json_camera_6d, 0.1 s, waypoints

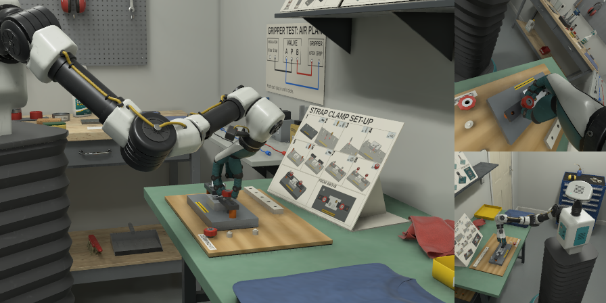R 3 100 1506, -1 98 20, -73 -14 66, 26, tips 16 26 125, 24 67 126, 7 67 126, -10 41 66, -21 39 59. Base. Camera 481, 0 -98 -19
{"arm": {"position": [0.003, 0.100, 1.506], "rotation": [-0.679, 0.139, -0.721, -0.734, -0.138, 0.664], "gripper": 0.026, "thumb": [0.016, 0.026, 0.125], "index": [0.024, 0.067, 0.126], "middle": [0.007, 0.067, 0.126], "ring": [-0.010, 0.041, 0.066], "little": [-0.021, 0.039, 0.059]}, "base": [0.000, 0.000, 0.000]}

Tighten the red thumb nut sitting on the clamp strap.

{"arm": {"position": [0.002, 0.101, 1.506], "rotation": [-0.674, 0.132, -0.727, -0.739, -0.134, 0.661], "gripper": 0.011, "thumb": [0.015, 0.030, 0.124], "index": [0.024, 0.064, 0.125], "middle": [0.007, 0.065, 0.125], "ring": [-0.010, 0.041, 0.065], "little": [-0.021, 0.039, 0.059]}, "base": [0.001, 0.000, 0.000]}
